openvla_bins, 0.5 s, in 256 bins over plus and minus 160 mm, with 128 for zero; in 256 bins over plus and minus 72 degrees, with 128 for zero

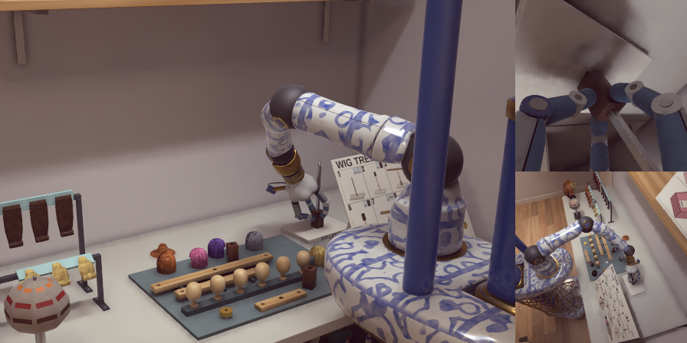R 163 119 1910, 42 70 58, 65 -67 34, 20, tips 0 -14 145, 18 8 146, -19 8 146. Base. Camera 747, 1 -95 -30

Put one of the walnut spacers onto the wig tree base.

128 129 128 128 128 128 40 128 125 128 140 133 133 116 132 133 128 128 128
